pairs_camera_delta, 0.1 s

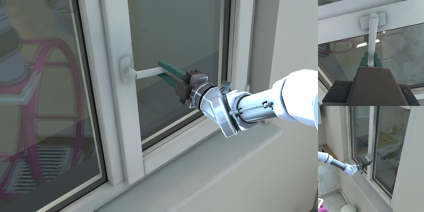R 8 -95 1137, -63 -46 62, 18 -87 -46, 17. Camera 1999, -5 -80 -60

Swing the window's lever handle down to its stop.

position x=-10 y=+23 z=+12 rotation rx=-8.2 ry=-4.7 rz=+5.7 grip=-17
